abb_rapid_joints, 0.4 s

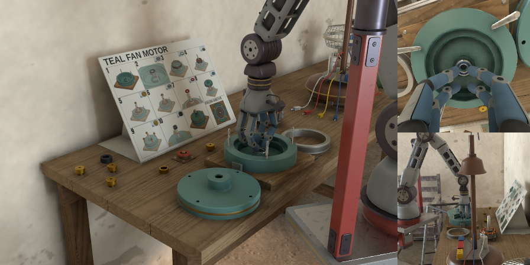R joints -27 18 130 0 31 -83, 672 183 58, 1 0 -100, -35 94 0, 13, tips 18 -14 146, 18 15 147, -18 15 147, -18 -14 146. Torso joints 298. Base. Camera -348 608 530, 90 -23 -38, -26 -97 0
MoveAbsJ [-27.1,18.2,130.3,-0.1,31.0,-83.1], vmax, fine, tool0;
g_MoveTo 13.3;
Set_thumb [18.4,-14.5,146.3];
Set_index [18.4,14.9,146.6];
Set_middle [-18.4,14.7,146.9];
Set_ring [-18.4,-14.5,146.5];
Set_torso [297.9];
Set_base [0.0,0.0,0.0];

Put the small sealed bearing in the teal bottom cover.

MoveAbsJ [-27.1,20.4,130.8,-0.1,28.3,-83.1], vmax, fine, tool0;
g_MoveTo 13.0;
Set_thumb [18.4,-14.9,146.6];
Set_index [18.4,14.5,146.3];
Set_middle [-18.4,14.9,146.7];
Set_ring [-18.4,-15.1,146.6];
